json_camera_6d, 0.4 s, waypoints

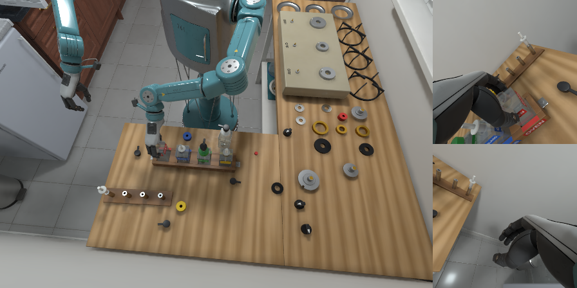R -534 -163 851, -1 43 90, -49 79 -38, 30, tips 15 24 125, 24 69 126, 6 69 125. L -235 13 852, 4 47 88, 9 -88 47, 46, tips 16 -15 125, 24 -76 125, 6 -76 125. Base. Camera 893, 1 -43 -90
{"right": {"position": [-0.534, -0.163, 0.851], "rotation": [0.873, 0.443, -0.202, -0.487, 0.788, -0.377], "gripper": 0.030, "thumb": [0.015, 0.024, 0.125], "index": [0.024, 0.069, 0.126], "middle": [0.006, 0.069, 0.125]}, "left": {"position": [-0.235, 0.013, 0.852], "rotation": [-0.995, -0.058, 0.080, 0.089, -0.880, 0.467], "gripper": 0.046, "thumb": [0.016, -0.015, 0.125], "index": [0.024, -0.076, 0.125], "middle": [0.006, -0.076, 0.125]}, "base": [0.000, 0.000, 0.000]}

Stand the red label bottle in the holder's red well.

{"right": {"position": [-0.534, -0.164, 0.851], "rotation": [0.873, 0.443, -0.201, -0.487, 0.788, -0.377], "gripper": 0.030, "thumb": [0.015, 0.024, 0.125], "index": [0.024, 0.070, 0.126], "middle": [0.006, 0.070, 0.125]}, "left": {"position": [-0.228, 0.024, 0.861], "rotation": [-0.997, -0.075, 0.030, 0.081, -0.903, 0.422], "gripper": 0.031, "thumb": [0.018, -0.043, 0.119], "index": [0.023, -0.062, 0.123], "middle": [0.006, -0.063, 0.122]}, "base": [0.000, 0.000, 0.000]}
